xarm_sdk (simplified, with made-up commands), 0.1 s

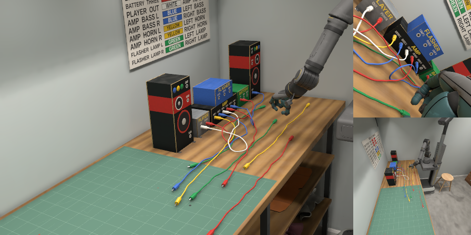R 390 143 86, 9 -26 -96, 92 -36 18, 10, tips 14 23 90, 15 56 91, 6 36 62. Base. Camera -145 1584 664, 54 -77 -35, -83 -55 -7
arm.set_servo_cartesian([390.0, 142.7, 86.2, 169.3, 11.6, 66.3])
arm.set_gripper_position(109)
arm.move_thumb(14.4, 23.3, 90.3)
arm.move_index(14.6, 56.2, 91.4)
arm.move_middle(5.5, 36.3, 62.0)
base.move(0.0, 0.0, 0.0)

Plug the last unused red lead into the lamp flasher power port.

arm.set_servo_cartesian([358.4, 162.7, 78.9, 172.2, 21.4, 75.3])
arm.set_gripper_position(107)
arm.move_thumb(14.5, 23.1, 90.3)
arm.move_index(14.6, 56.3, 91.3)
arm.move_middle(5.5, 36.3, 62.1)
base.move(0.0, -0.1, 0.0)
